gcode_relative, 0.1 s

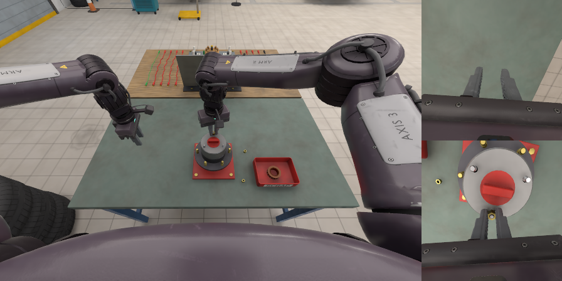R 521 -11 182, -1 -1 -100, -29 96 -1, 12. L 478 287 193, 0 0 -100, -100 -9 0, 30. Base. Head 0 55. Camera 128 1 686, 57 0 -82, 0 -100 0

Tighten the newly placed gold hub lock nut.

T1 G91 G1 X0.0 Y0.0 Z0.0 A0.0 B0.0 C0.0 S27.0
